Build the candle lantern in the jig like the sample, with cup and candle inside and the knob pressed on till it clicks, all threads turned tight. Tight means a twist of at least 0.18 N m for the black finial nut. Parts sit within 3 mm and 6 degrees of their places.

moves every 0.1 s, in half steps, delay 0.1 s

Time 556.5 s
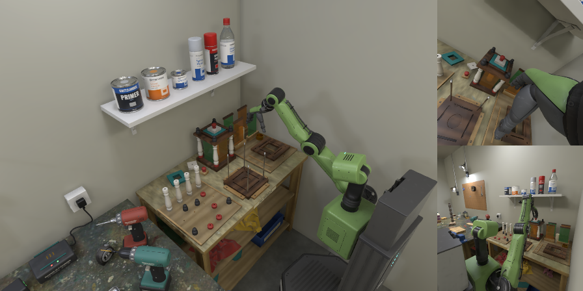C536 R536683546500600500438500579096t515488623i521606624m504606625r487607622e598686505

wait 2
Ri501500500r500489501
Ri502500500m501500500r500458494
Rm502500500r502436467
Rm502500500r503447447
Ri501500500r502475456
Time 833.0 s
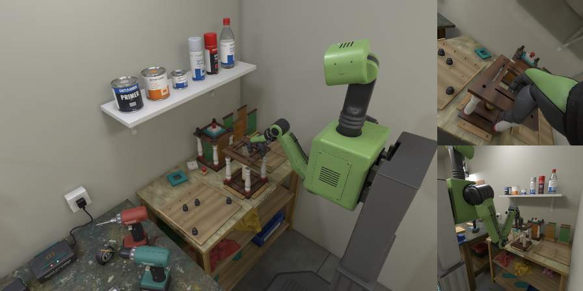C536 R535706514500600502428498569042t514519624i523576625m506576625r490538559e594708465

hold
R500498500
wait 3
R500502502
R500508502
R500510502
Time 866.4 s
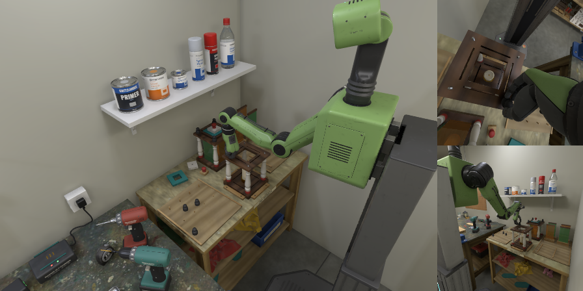C536 R499706524474583550534556425023t515526624i523562625m506566625r490540562e557666478

R486502501500614498500t502514496i499494498m500492497r500501497
R486502503502616498500t502513496
R486502507502618498500t502514496r500501497
R489502511502618498500t502516496i499493498m500491497
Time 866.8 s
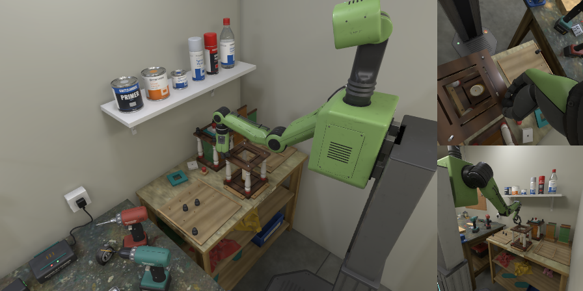C536 R498706524526583550462556427023t515527624i524562625m506567625r490541558e551659481

R491502512502618498500t502518495i499492498m500490497r500501498
R495502514504618500500t502519494m500489496
R499500516504618500500t502520494r500501499
R503500518502618500500r500501499
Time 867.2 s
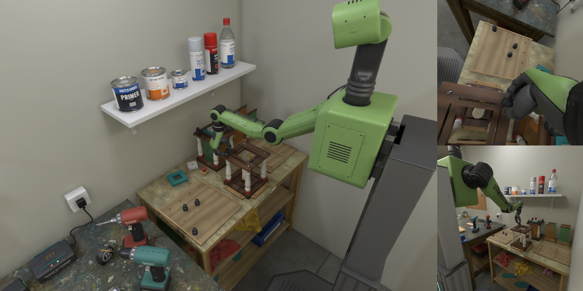C536 R497706524554582520423557472022t515527624i524561625m506567625r490542556e549654485

R507502518502618498500
R509502518502618500500
R513502515502618500500
R517502513500618500500
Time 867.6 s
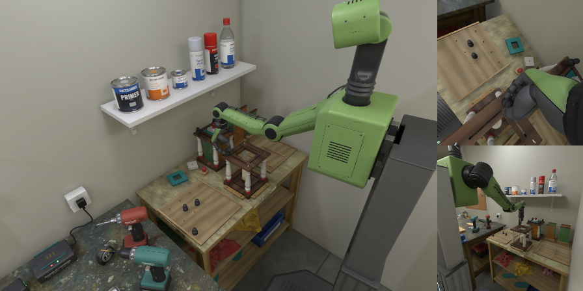C536 R497706526550582473428557541022t515527624i524561625m506567625r490543556e550652489

R519502511500618498500
R520502507500618498500
R520502503500618500500
R520502499500618500500
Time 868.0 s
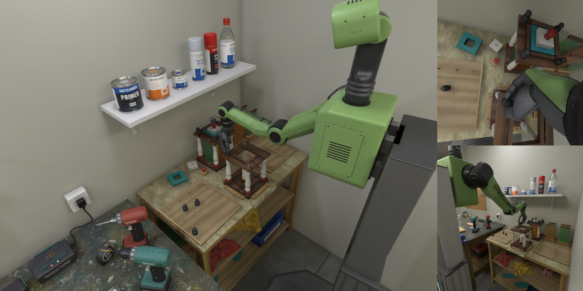C536 R498706527506583445492556583022t515528624i524561625m506567625r490543556e557659489

R520502495498618500500
R518502491498618500500
R515502489496618500500
R513500485496618500500
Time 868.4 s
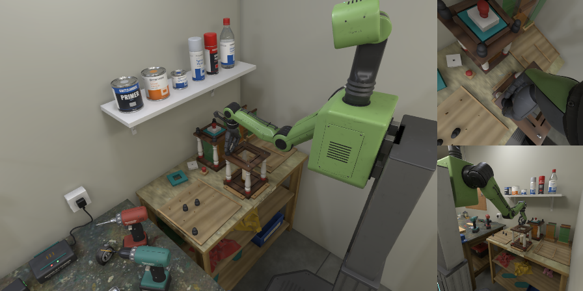C536 R499706527465583456549556566021t516527624i524561625m506566625r490543556e561664487

R509500484496618500500
R505502484496618500500
R501500484496610500500
R499500484496598500500
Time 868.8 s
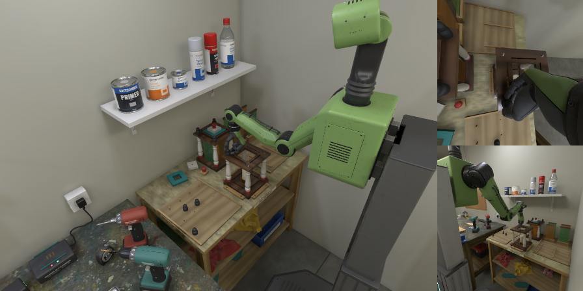C536 R500706526443582501582557498021t515527624i524560625m506566625r490543556e562668482

R497500488498570500500
R498500492500534502500t501518494i499496498m500491496
Rt502520494i499495498m500490496
Rt502517495i499497499m500491497
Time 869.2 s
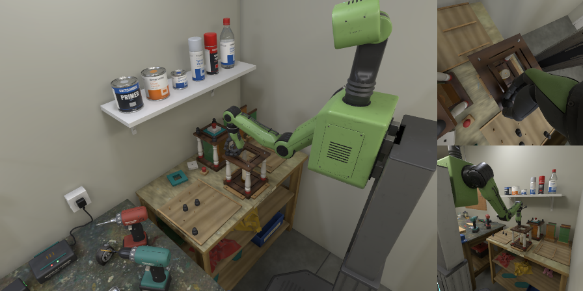C536 R500706525445582518577558472021t515527624i524560624m506566624r490543556e562668480

Rt501514496i499498499m500493497
Rt501507499i500499500m500496499
R498500498500500500500t499500500i500499500m500499500
Rt500499500i500501500m500501500
Rt500498500i500503500m500503500
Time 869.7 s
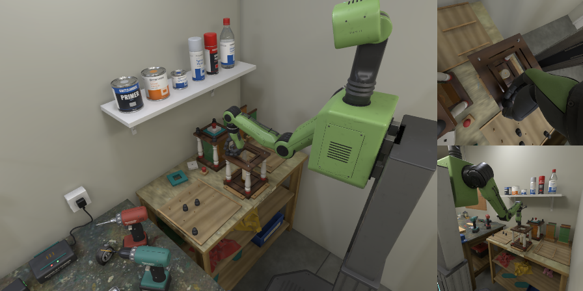C536 R500706525446582518577557472023t515526625i524561625m506566624r490543556e561668480

Rt500497500i500504500m500505500
Rt500495499i500509500m500506500r500499502
Rt500496500i500510501r500498506
Rt500498500i500507501m500502501r500498508
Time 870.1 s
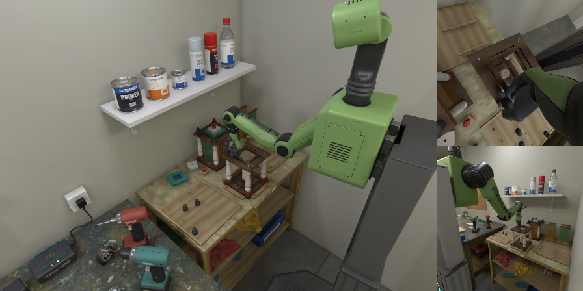C536 R500706525445582518577557472030t515523624i524566625m506570625r490543556e561668480

Rr500498506
Rm501500501r500499505
R500500502500482500500
R500500506502448500500
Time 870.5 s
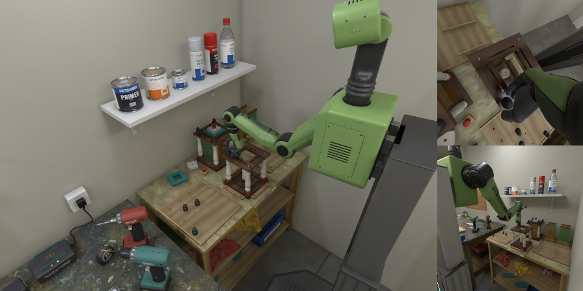C536 R500706525445582518577558472037t515520624i524573626m506573625r490540564e561668480

R500500510502418500500
R501500512502398500500
R497500512502386500500
R495500512502382498500
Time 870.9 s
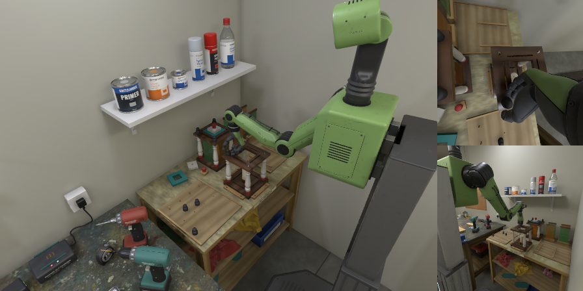C536 R500706526444582489580558515037t515521624i524573626m507573626r490540566e563668482

R491498510502382498500
R490498508500382498500
R486498505500382500500
R486500503500382500500
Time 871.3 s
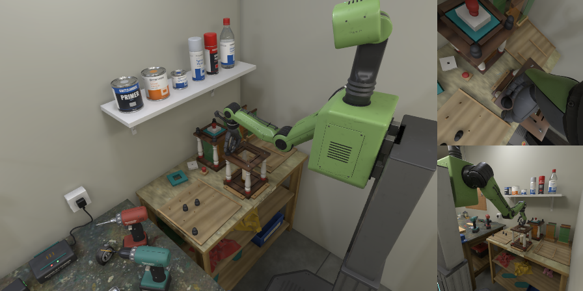C536 R499706526472582451542557571037t515521624i524573626m507573626r490540566e561663487

R486500499500382500500
R488500497500382500500
R488500495500382500500
R490500493498382498500
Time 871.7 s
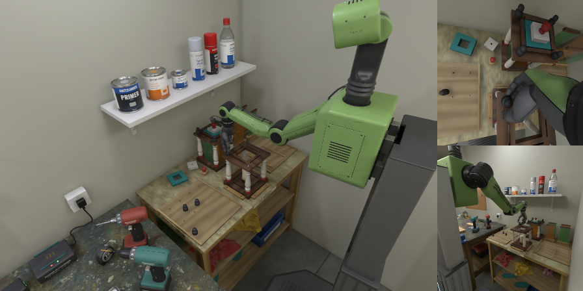C536 R498706526519582447474557578037t515521624i524573626m507573626r490540566e555657490

R491500488498382498500
R493500486498382500500
R495500486500384500500
R499500486498384500500
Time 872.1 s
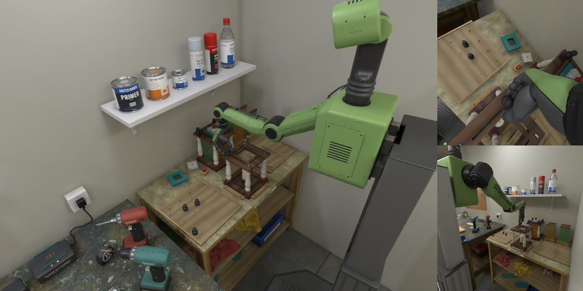C536 R498706526554581479425558531037t515521624i524573626m507573626r490540566e550652489

R501500486498382500500
R503500488498382500500
R507500488498382502500
R509498490498382502500
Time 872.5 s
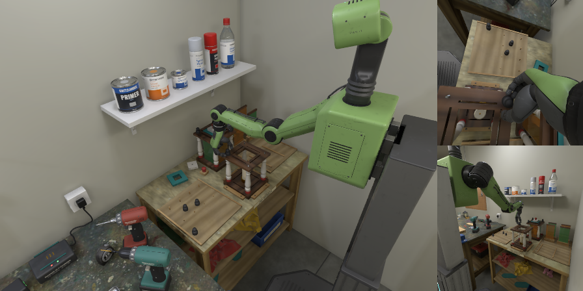C536 R498706525552582526427558463037t515521624i524573626m507573626r490540566e549654485

R514500491498382502500
R514500495498384502500
R514500499498384502500
R512500503500382502500
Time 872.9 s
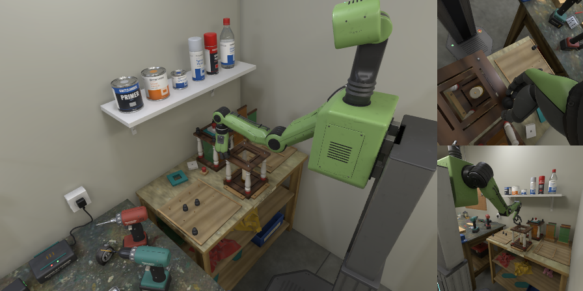C536 R499706524514583555479556420037t515521624i524573626m507573626r490540566e553661480

R512500505500388502500
R512500507500402502500
R508500506500430500500
R504500504500466500500
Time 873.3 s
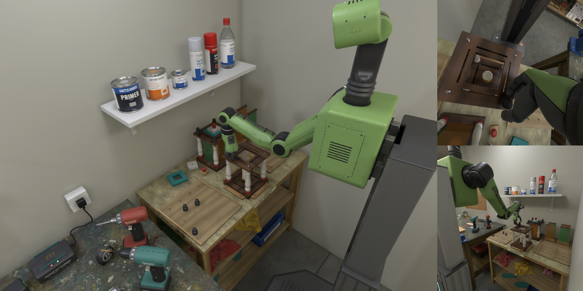C536 R499706524469582548541557429037t515521624i524573626m507573626r490540566e557666478

hold
hold
hold
Rt500505500i500494500m500494500
